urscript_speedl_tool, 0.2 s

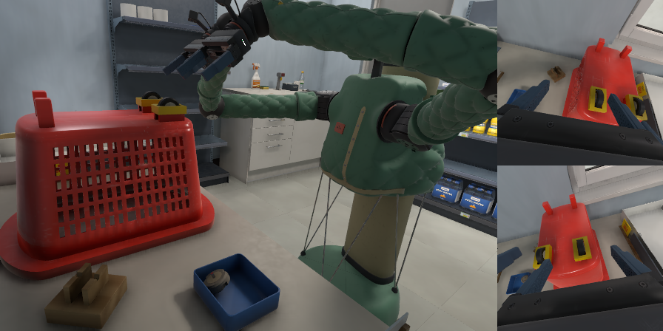R -193 37 840, -65 60 -47, -59 0 81, 110. L -114 26 669, -64 62 -46, -59 0 81, 110. Base. Camera 411, 2 33 94, 100 -7 0

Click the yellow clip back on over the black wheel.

speedl(in_tool([-0.009, 0.002, -0.095, 0.00, 0.00, 0.00]), a=5) # right
rq_move(0) # right
speedl(in_tool([0.000, 0.000, 0.000, 0.00, 0.00, 0.00]), a=5) # left
rq_move(1) # left
set_base([0.000, 0.000, 0.00])
